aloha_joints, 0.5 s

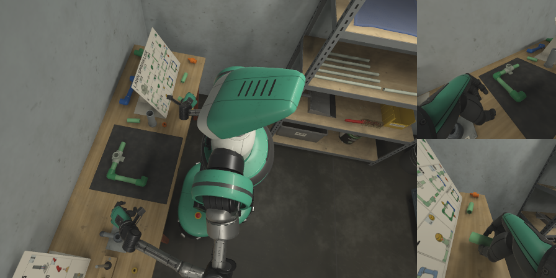R joints -24 14 -4 114 -43 -94 131, 285 -406 41, 35 -34 -87, -42 -89 18, 11, tips 16 27 124, 15 62 125, 7 44 64, -10 41 57, -21 40 52. L joints -22 52 8 116 82 -47 -3, 385 254 150, -5 -50 -87, -97 24 -8, 23, tips 15 -20 124, 15 -74 125, 7 -43 74, -10 -40 66, -21 -39 59. Torso joints 359. Base. Camera 80 409 1305, 2 -43 -90, -98 -17 7
[-0.380, 0.915, 0.140, 2.019, 1.433, -0.822, -0.044, 0.24, 0.015, -0.020, 0.124, 0.015, -0.074, 0.125, 0.007, -0.043, 0.074, -0.010, -0.040, 0.066, -0.021, -0.039, 0.059, -0.410, 0.242, -0.071, 1.989, -0.744, -1.642, 2.279, 0.12, 0.016, 0.027, 0.124, 0.015, 0.062, 0.125, 0.007, 0.044, 0.064, -0.010, 0.041, 0.057, -0.021, 0.040, 0.052, 0.359, 0.000, 0.000, 0.000]

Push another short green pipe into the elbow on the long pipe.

[-0.381, 0.915, 0.140, 2.020, 1.433, -0.822, -0.044, 0.25, 0.015, -0.020, 0.124, 0.015, -0.074, 0.125, 0.007, -0.043, 0.074, -0.010, -0.040, 0.066, -0.021, -0.039, 0.059, -0.467, 0.314, -0.310, 2.122, -0.824, -1.555, 2.178, 0.00, 0.016, 0.035, 0.122, 0.016, 0.053, 0.123, 0.007, 0.044, 0.065, -0.011, 0.043, 0.057, -0.021, 0.041, 0.052, 0.359, 0.000, 0.000, 0.000]
